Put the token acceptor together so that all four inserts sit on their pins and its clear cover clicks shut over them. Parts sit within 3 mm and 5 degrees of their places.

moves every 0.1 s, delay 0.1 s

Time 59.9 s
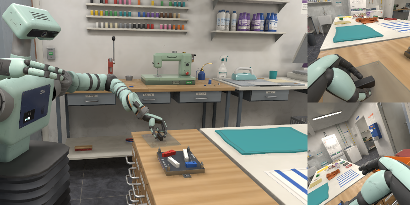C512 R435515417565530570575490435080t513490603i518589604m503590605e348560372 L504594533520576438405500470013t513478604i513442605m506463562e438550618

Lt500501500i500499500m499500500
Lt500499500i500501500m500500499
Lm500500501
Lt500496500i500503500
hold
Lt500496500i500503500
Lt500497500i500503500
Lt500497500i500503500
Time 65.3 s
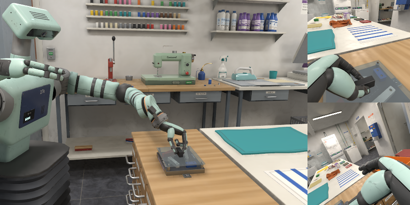C512 R434516417565530570575490435080t513490603i518589604m503590605e347560372 L519586474510575435402497481005t512474605i513450605m505463560e464554568

hold
L499499501
L499501501
L499503501
L499505501
L499506501
L499508501
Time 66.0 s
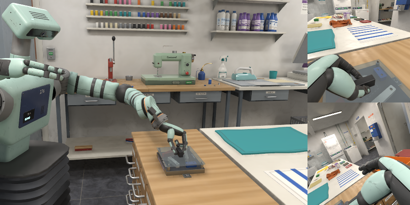C512 R434515417565530570575490435080t513490603i518589604m503590605e347560372 L519587474510575435402497481004t514474605i513450605m505463560e463555568

L500510501500500501500
L500512500e500503498
L500514500
L500516500
L499518500
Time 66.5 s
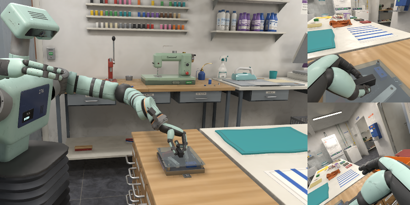C512 R434515417565530570575490435080t513490603i518589604m503590605e347560372 L519588475511574434402497481004t515474605i514450605m505463560e463555568

L499520499
R503500501 L502500500500500500500
hold
hold
hold
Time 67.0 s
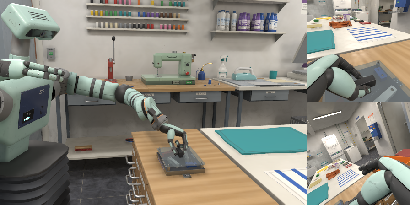C512 R435516416565530570575490434080t513490603i518589604m503590605e348560372 L520588475511574434402498481005t515475605i514452605m505463560e463556569

L499501501
hold
hold
L500500501
L500498501
L500497501
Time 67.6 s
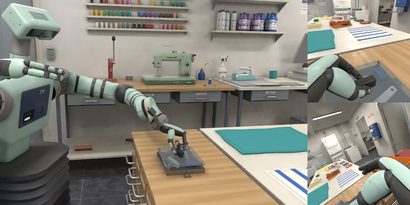C512 R434516417565530570575490434080t513490603i518589604m503590605e347560372 L520588475511574434402498481005t514475605i513451605m505463560e463555569

R499498501 L500497501
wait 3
Lt500498500
L499500501t500501500i500499500
hold
L499498501t500502500i500498500
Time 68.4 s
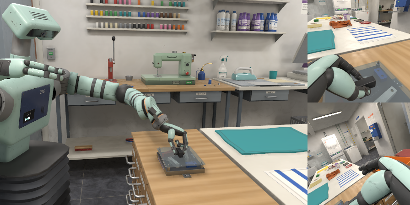C512 R435516416565530570575490435080t513490603i518589604m503590605e347560372 L520587475511574434402498481006t513476605i513451605m505463560e463555569

L500497501t500503500i500497500
L499495501t500504500i500496500
L498486503i500496500
L496475505t500501499m500500501
L491469512t500504499i499492500e501481512
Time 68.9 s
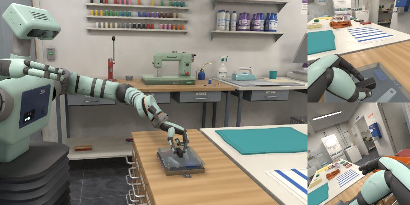C512 R435516416565530570575490435080t513490603i518589604m503590605e347560372 L520585475511574434402498481012t513480605i513447605m505463560e464554569

L487466520t500509500i499487501m500500502
L483466526t499514500i499482501
L481469529t500515500i500484500
L483476526
L486482520t500506500
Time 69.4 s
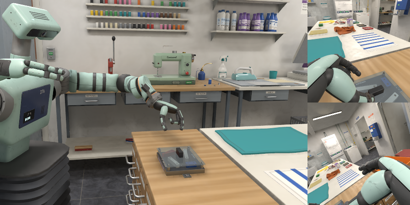C512 R435516417565530570575490435080t513490603i518589604m503590605e347560372 L513568486511574434402498481033t512491605i512430606m505463562e462544582

L492490511t500502500i500498500
L497496504
hold
hold
hold
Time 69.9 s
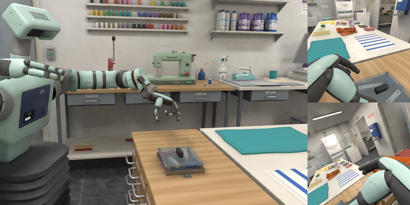C512 R435516416565530570575490435080t513490603i518589604m503590605e347560372 L510563491511574434402498481041t513497605i513424605m505463562e460541587

hold
hold
hold
hold
hold
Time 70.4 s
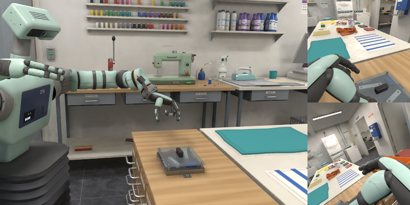C512 R435516416565530570575490435080t513490603i518589604m503590605e347560372 L510563491511574434402498481041t513497605i513424605m505463562e460541587

hold
hold
hold
hold
hold
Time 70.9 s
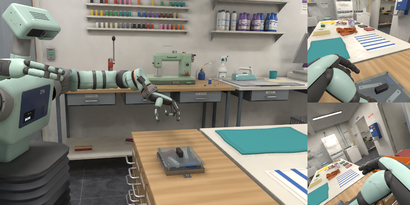C512 R435516416565530570575490435080t513490603i518589604m503590605e347560372 L510563491511574434402498481041t513497605i513424605m505463562e460541587

done
